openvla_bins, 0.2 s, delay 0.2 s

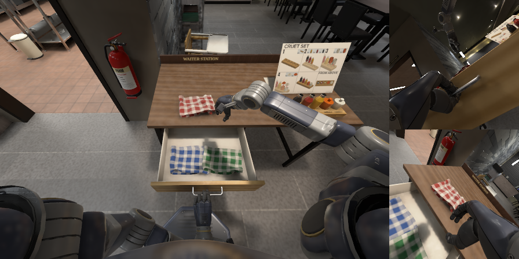R 129 -66 660, 0 58 82, -42 -74 52, 32, tips 15 23 124, 24 70 125, 6 71 125, -10 40 66, -21 39 60. L 51 308 678, 0 -36 93, 1 93 36, 0, tips 18 -44 121, 25 -52 126, 6 -42 120, -10 -43 56, -22 -42 51. Base. Head 0 54. Camera 1451, 0 -58 -81

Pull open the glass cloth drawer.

128 128 128 128 128 128 87 128 128 128 128 128 128 128 128 128 128 128 128 128 128 128 128 128 128 128 128 128 0 128 131 129 127 125 128 128 126 128 128 128 128 128 128 128 128 128 128 128 128
